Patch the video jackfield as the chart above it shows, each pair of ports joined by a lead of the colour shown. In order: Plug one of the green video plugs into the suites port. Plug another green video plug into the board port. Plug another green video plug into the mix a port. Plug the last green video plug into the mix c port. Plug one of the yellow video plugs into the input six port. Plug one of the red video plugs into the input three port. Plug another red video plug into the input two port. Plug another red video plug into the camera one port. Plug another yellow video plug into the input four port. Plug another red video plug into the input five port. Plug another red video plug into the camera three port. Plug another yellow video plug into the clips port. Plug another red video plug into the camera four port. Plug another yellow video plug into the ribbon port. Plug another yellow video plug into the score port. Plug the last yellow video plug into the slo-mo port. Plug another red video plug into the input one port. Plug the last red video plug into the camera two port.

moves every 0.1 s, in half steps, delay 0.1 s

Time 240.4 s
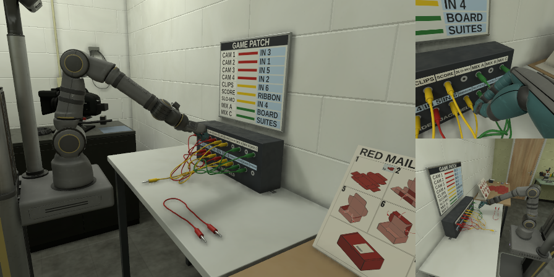C514 R494566521526573564594498465000t512535604i514542605m505537560e390496486

Ri501497499
R498502500500494500500t501502498i501498499
R492504501500482500500t501496499i500504500m500500501
R484510500500468502500t500487500i498513501m500500503
R476514501498454502500t500484500i498516500m500500504
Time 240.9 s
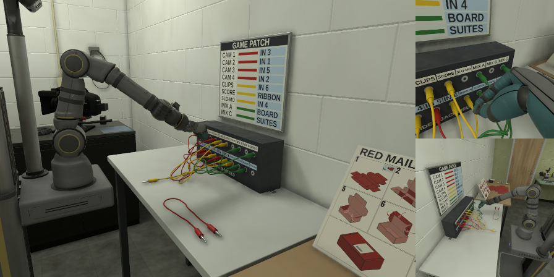C514 R494566521522573565595497470000t513533604i515546605m505537558e391496486

R468516500499446504500
R464516503499440504500
R462516501499438504500t500498500
R462516503498436502500
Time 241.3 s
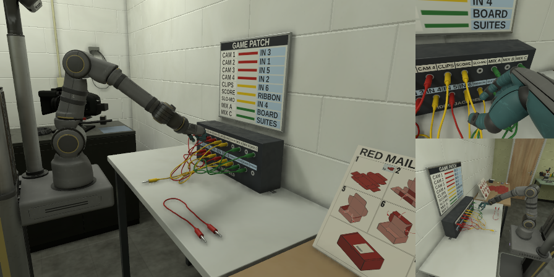C514 R488569522501574568600499500017t512519604i513560605m505537562e395497486

R462516503498436502500i500499500
R462514503498436502500i500499500
R462514503496436503500
R460514503496434503500
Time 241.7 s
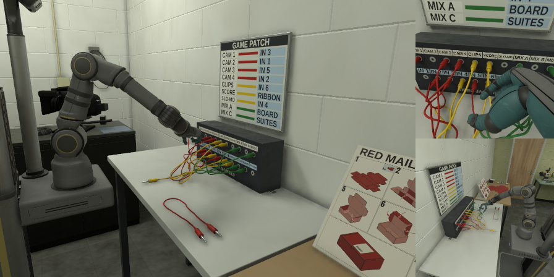C514 R480572522475574562593500537017t512519604i513560605m505537562e402499487

R460516505498434502500
R463518507498436502500
R465522507498436500500
R465526509498436498500
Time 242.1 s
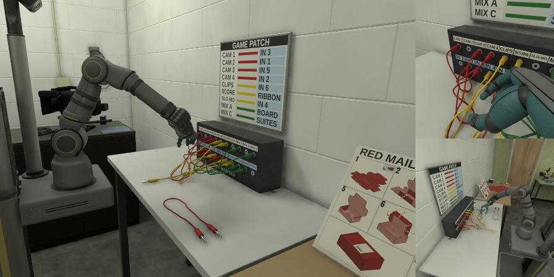C514 R473574523454575547573502568017t512519604i513560605m505537562e410503488

R467528508500436498500
R467530510500436500500
R469534510500436500500
R469538512502436500500
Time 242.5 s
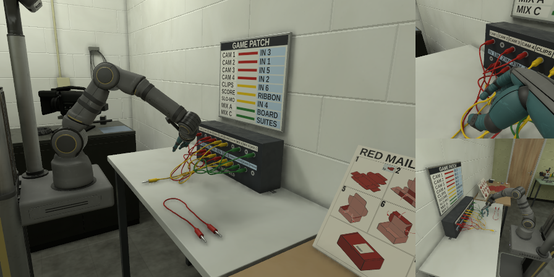C514 R467579523441576527543502590017t512519604i513560605m505537562e418508491

R469540512502436498500
R469542512502436498500
R467544512502436498500
R465546511502438498500
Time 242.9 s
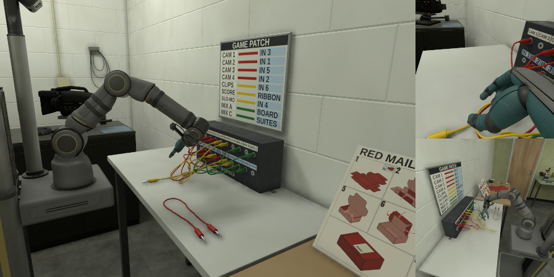C514 R461586525436576504507500600017t512519604i513560605m505537562e424515495

R465546511500438498500
R465546509500442500500
R467544506500446500500
R469542506502452500500
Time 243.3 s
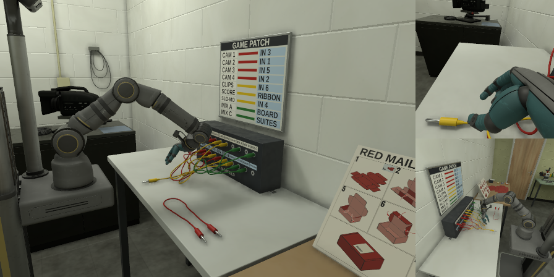C514 R455594526438577482473500596017t512519604i513560605m505537562e428520500

R474534503500462498500
R484522502
R494508501500490500500
R498502498
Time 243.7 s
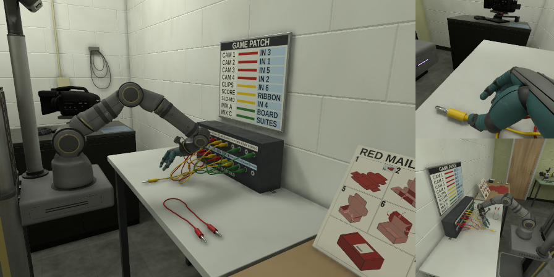C514 R452599526444577470454500589017t512519604i513560605m505537562e428522503

hold
hold
R487514494
R476528489
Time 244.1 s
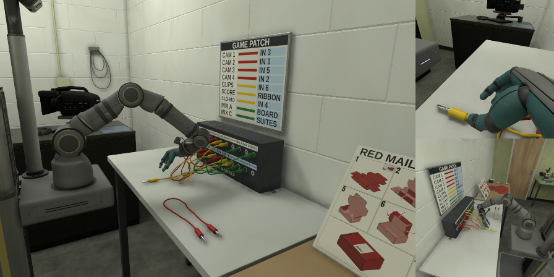C514 R451600526444577470453500588017t512519604i513560605m505537562e428522503

R468540486
R470544484e501498494
R474542487
R480536488t500502500i500498500
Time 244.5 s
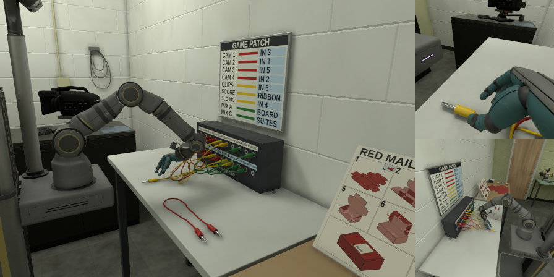C514 R446606523443577470453500589017t512519604i513560605m505537562e429522502

R485532492t500504500i500495500
R489526495
R496516497t500504500i500495500
Ri500495500
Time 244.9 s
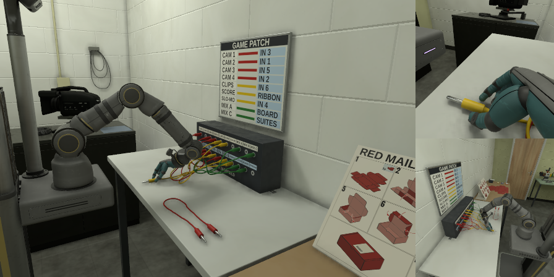C514 R444611522443577470453500588011t513522604i513555605m505537562e429523503

R500504498t499503500i500495500
Rt499503500i500494500
Rt499503500i500494500
Rt500504500i501493499
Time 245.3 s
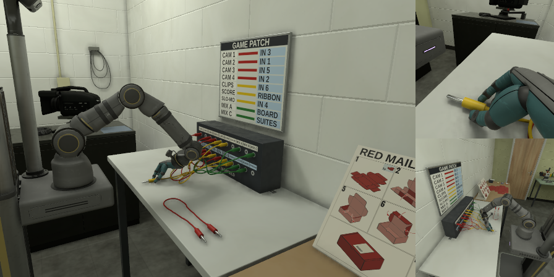C514 R444611522443577471453499588007t513525604i513552606m505537562e429523503

Rt500502500i501493499
Rt500506498i501490497
Rt500514495i502483493m500500497
Rt501520493i503478490
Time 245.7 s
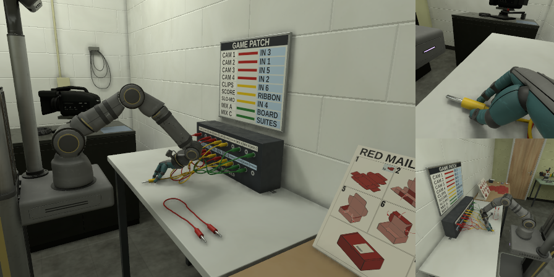C514 R444611522443577471453499588004t513526604i513549606m505537562e429523503

R502494498500508498500t502524490i505477488
R504478497500520500500t502524490i505476488m500500497
R506458497500532500500
R512444496498544502500t502517494i503482492m500500497
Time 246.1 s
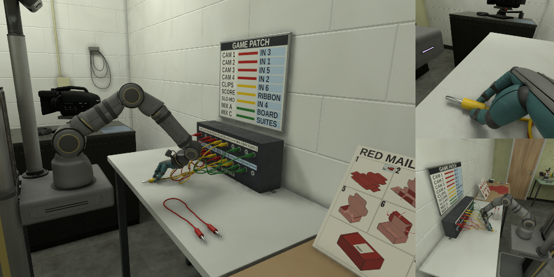C514 R444610522442577474459500591003t513527604i513548606m506537558e428521501

R516436498499550504500t501510497i502489496
R522434499499554506500m500500498
R526436501499556506500m500500498
R530438500499558508500t502511497m500500498
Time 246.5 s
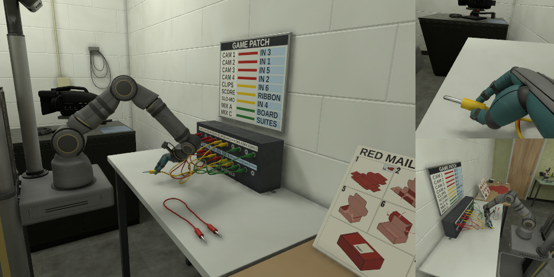C514 R446599523435576491486500599004t512526604i514548606m506537555e423514496

R533440502499558508500
R536442501499556510500t502514495i502487494m500501498
R539444503501556510500t503517494i503484493
R541446503502556512500t503519493i503482492
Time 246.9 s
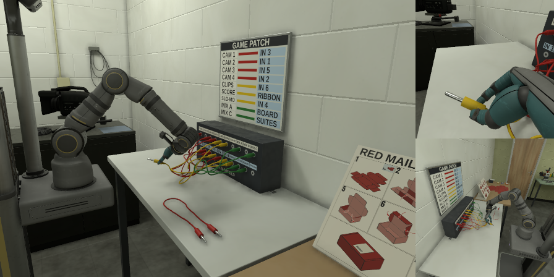C514 R452589524432573512519501598004t513526604i514548605m506538553e418509493

R543448504504556512500t502521492i502479490
R543450504504556512500t502514496i499486494
R543452504505556509500t502511497i499489496
R545456502505556509500t503511497
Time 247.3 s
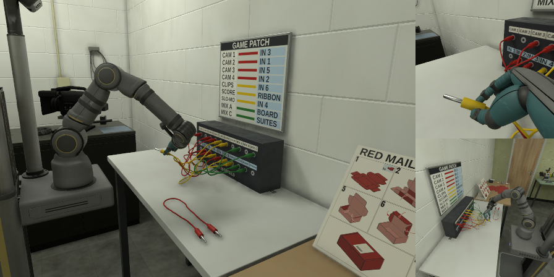C514 R459581525435568535550502587004t513526604i515548605m506538552e414505490

R544458500505558507500
R546460500505558505500i502489496
R544464500504558503500
R544468498502556502500
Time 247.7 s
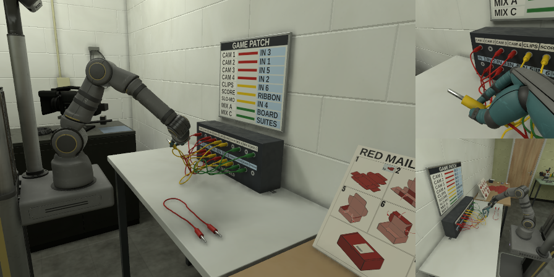C514 R467573526448564557575503566005t515526604i513548606m506538552e407501488

R544470496502556502500
R544474494500556500500
R546476494500558498500t499511496
R546480494498558498500
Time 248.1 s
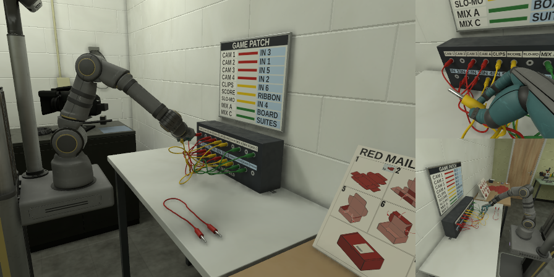C514 R475569526469563571592503538005t515526604i513548606m506538552e399498487

R543484492496558499500
R543488492494558499500t500513496i502488495
R543490490492556497500t500511497i502489496
R545492490490556497500t500514496i502486495
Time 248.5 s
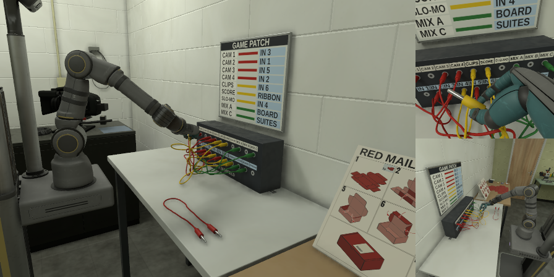C514 R483566525494565576600502506004t514526604i513548605m506538552e392496486

R545496490488556500500t500516495i503484494
R547498490488558502500t501519493i504481492
R547500492488558502500t501521492i504479490
R547504492488556502500t501523491i504477489
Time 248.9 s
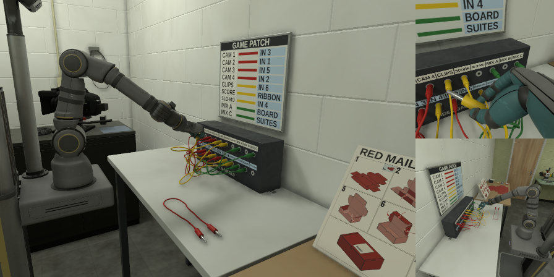C514 R491566523518570569596502473004t514527604i513548606m506538552e390495486

R548508494490556501500t501524490i505476488
R548512498490556503500
R548516500490558503500
R547522504491556505500t501521491i504478489
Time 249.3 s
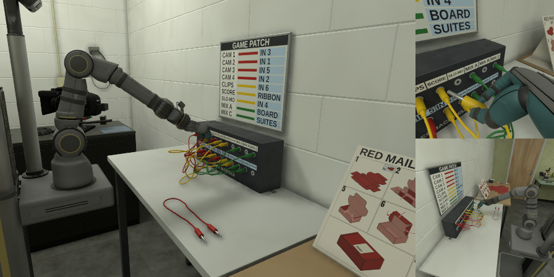C514 R500567522538574556583501444003t514527604i513548606m506538552e395497490

R545526504492552503500t501519493i504480491
R541532509494548503500t500517494i503482492
R536534509496542503500t500514495i502485494
R530536512498534502500t499510497i501489496
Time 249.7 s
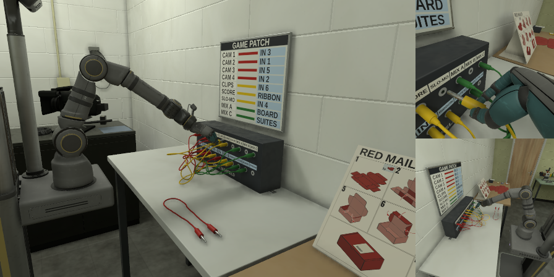C514 R508572522550577540563500422004t514527604i515548606m506538552e403501498

R522528511498524500500t501513496i501486495
Rt501511497i502489496
hold
hold
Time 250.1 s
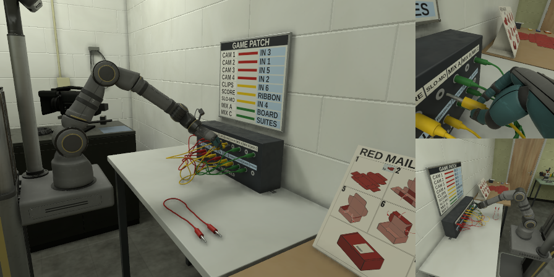C514 R511577524554577532552499414004t513526604i513548606m506538552e408504502

hold
hold
hold
hold
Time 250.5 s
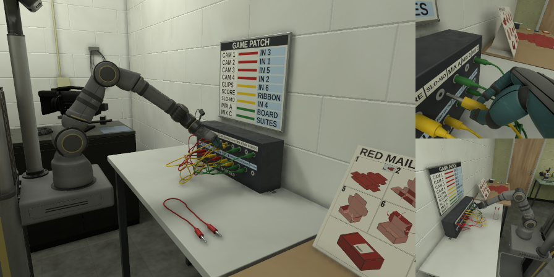C514 R511577524555577532551499414005t513526604i513548606m506538552e408504502

hold
hold
hold
R506500501493504511500
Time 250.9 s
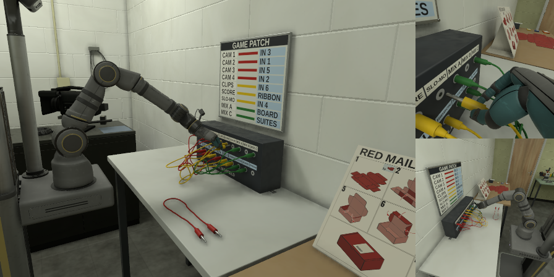C514 R511577524555577532551499414005t513526604i513548606m506538552e408504502

R509500505489506522500
R511502509489506522500
R511502507
R509500507
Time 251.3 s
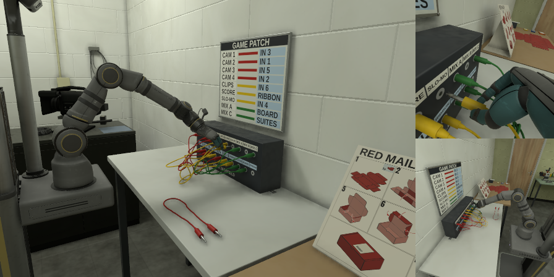C514 R512577525548584526549499413005t513526604i513548606m506538552e411507503

R509500505
R511498505
R511498505
R511498507
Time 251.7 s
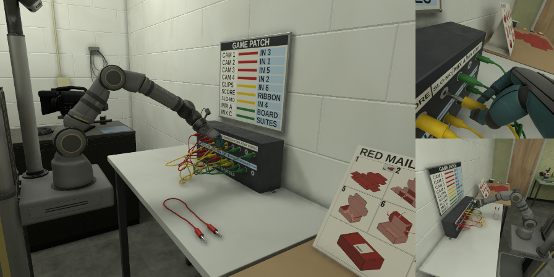C514 R514577526547584526549499413005t513526604i513548606m506538552e413508503

R511500505t502512496
hold
R504500501
hold
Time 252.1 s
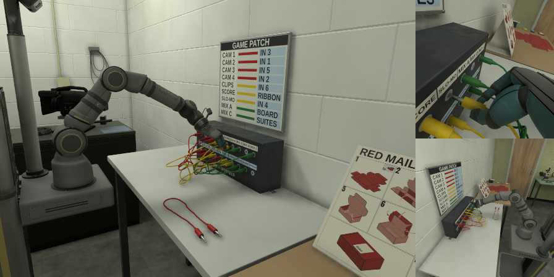C514 R515577526547584526549499413004t513526604i513548606m506538552e414508504

hold
R506498503t503518494i503483493m500500501
R511498505t503523490i504478489
R513500508t503524490i504477489
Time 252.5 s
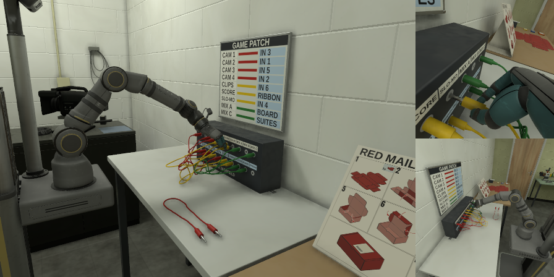C514 R515577527547584526549499413004t513527604i514548606m506538553e414509504

R514500512t503524490i504476489
R512500517t504526489i505474487
R513500519t505530485i506469482
R513500521t506535481i508465478
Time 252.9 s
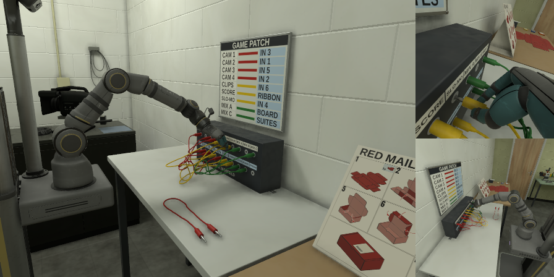C514 R517577529547584526549499413003t513528604i513548606m506538553e416511505

R515500522t506538477i509462473
R519500524t508541473i511459468m500500499
R521500525t509543469i512456462
R521500521t509541470i513454461
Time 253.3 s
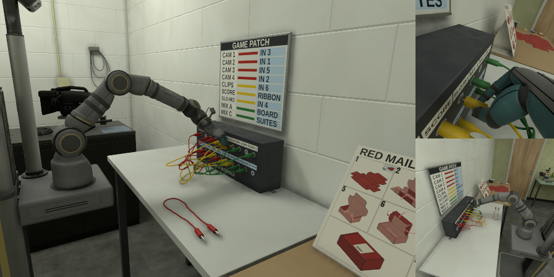C514 R519577530547585525548499412001t512531603i513551606m506538553e418513507

R518500516t508537472i514452458
Rt507534475i514449457
R513500510
Rt508534474i513449460
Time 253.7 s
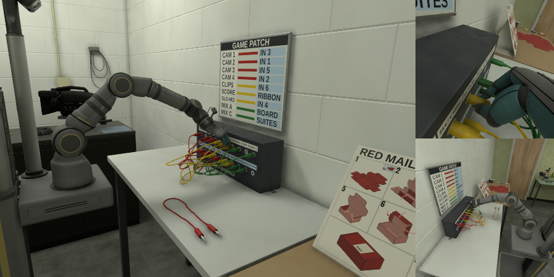C514 R520577532547585525548499412000t511536601i512556606m506538552e419514507

hold
hold
R509500495
R508500485
R506500481
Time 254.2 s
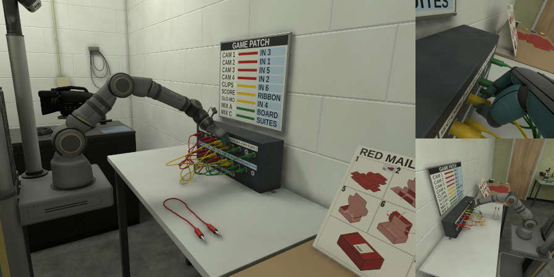C514 R520577532547585525548500412000t511536601i512556606m506538552e418513507

R506500483t506528483i510457475
Rt501511495i502484495
Rt499501499i500502500
Rt499502498i499505500
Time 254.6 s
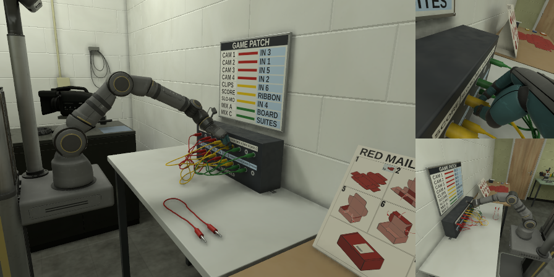C514 R520577531547584526549500413002t511531602i513553606m506538552e418513506

R505500493t500503498
Rt500503498i500504500
Rt500498500i500505500m500499502
Rt501493502m500499505
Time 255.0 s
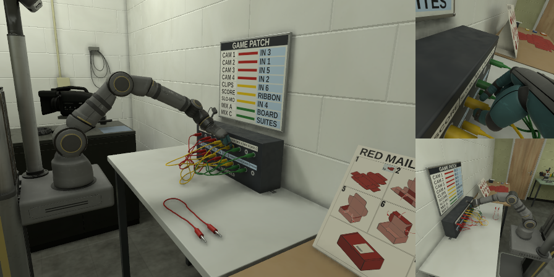C514 R521577530547584526549500413008t511528602i512559606m506538553e418513506

Rt502491502i500501499
Rt503491502m500500505
R497486490496494503500t501495501m500500505
R487460478491486509500t500499500m500500505
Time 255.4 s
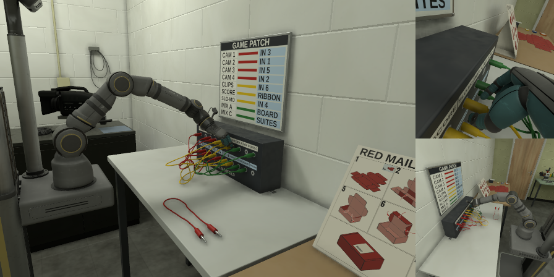C514 R521577530547585526549499413018t513518604i512560605m506537559e418513506

R480442454484476516500m500500502
R477444430477468521500t500501500i500499500m500500502
R476460408467462523500
R476478394463460523500
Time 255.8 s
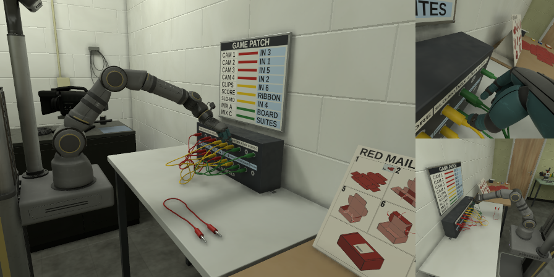C514 R517569520534592521563495423017t513519604i512560605m506537562e413506498

R475494386458460522500
R477506384456458520500
R476516382456456518500
R478524382456456516500
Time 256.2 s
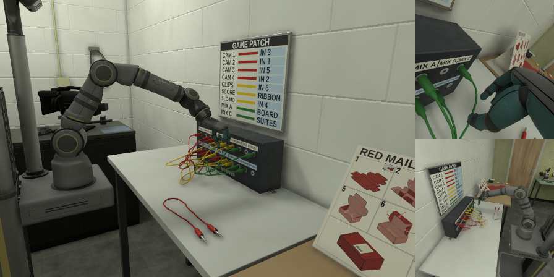C514 R512569500520598504581486443017t513519604i512560605m506537562e408502491

R478528382458454516500
R479532384460452515500
R477538386462452515500
R478542390464450515500
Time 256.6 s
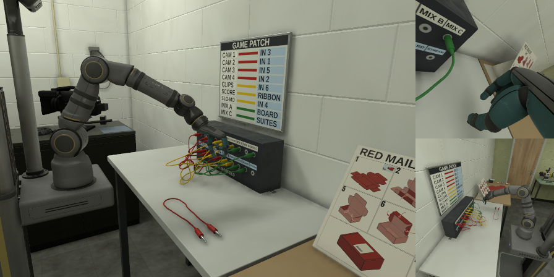C514 R508574480513598485594483470017t513519604i512560605m506537562e405500486

R478546394464450517500
R479550398464450517500
R479552402464450515500
R479554404463450513500
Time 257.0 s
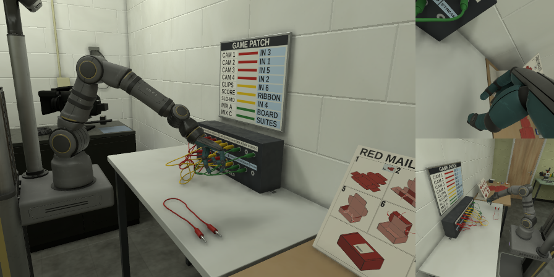C514 R505582462510594469599489501017t513519604i512560605m506537562e406500480

R478556410463450509500
R477558414462450505500
R476560426464450501500
R478556436465452496500
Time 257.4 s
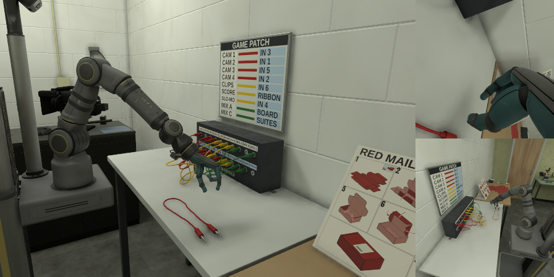C514 R501592447519586453595497532017t513519604i512560605m506537562e409502478

R479548446469458494500
R482540456473464491500
R486528470479474491500
R494516483
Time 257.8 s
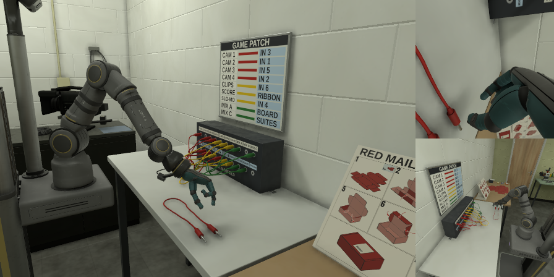C514 R498599439533577446585500552016t513519604i512560605m506537562e415506480

hold
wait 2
R500500500
R502502498
R507514491
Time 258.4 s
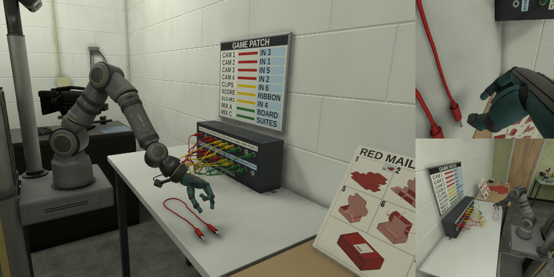C514 R498600438536575445584500554016t513519604i512560605m506537562e416506480

R514528482
R517540476
R519544475
R516542480
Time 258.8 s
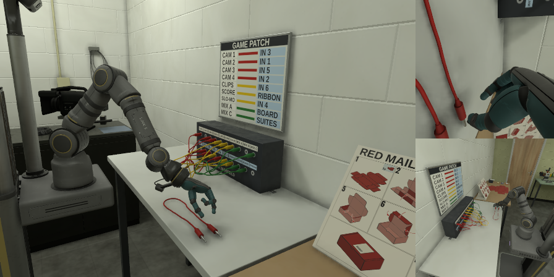C514 R500604435536575445584500554016t513519604i512560605m506537562e422511479

R512538484t500502500i500498500
R509530489t500505500i500496500
R505524493
R503516496t500504500i500496500
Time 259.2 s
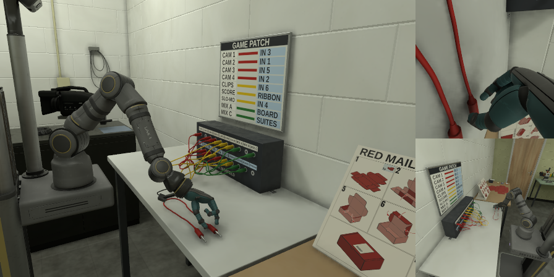C514 R502610432536575445584500554012t513522604i512557605m506537562e426515478

Rt500504500i500496500
Rt500504500i501496500
Rt501504500i501496500
Rt501505500i501496500
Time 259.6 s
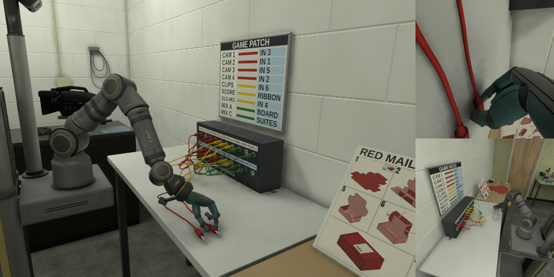C514 R502612432536575445584500554007t512526604i513554605m506537563e427516477

Ri500495500
Ri500497499
Rt502510496i502489496m500500498
Rt502517493i503483493m500500497
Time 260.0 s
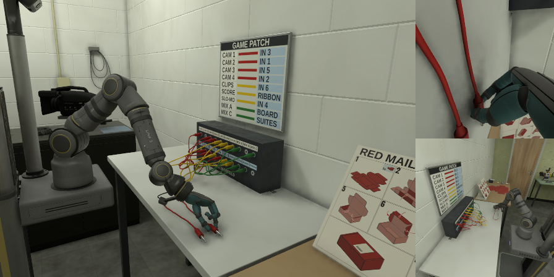C514 R502612432536575445584500554004t512528605i513552606m506537563e427516477

Rt503520492i504481492
R497486504500494502500m500500497
R492460515501482504500i502481492
R485438536501468508500m500500497
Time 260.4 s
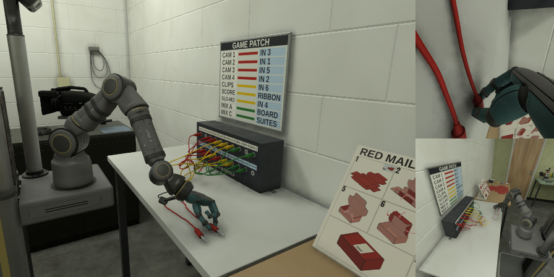C514 R502610432537575445583500555000t510531604i521550605m506537559e425514477

R478416561503456508500t507514495i495485494
R467414587503450510500t509512496i495486494m500500497
R460420610506448511500t509514495i496484493
R456428623508448511500t508517493i499482492m500500498
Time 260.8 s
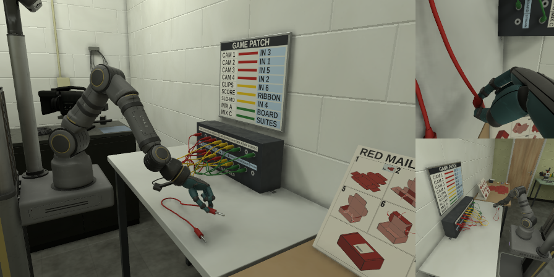C514 R499598443545578456567502574002t511530604i516551605m506537556e413505477

R455438631508450513500t505519492m500500498
R453446635508450513500
R453452637508452513500t500519493m500501498
R452458639506452513500
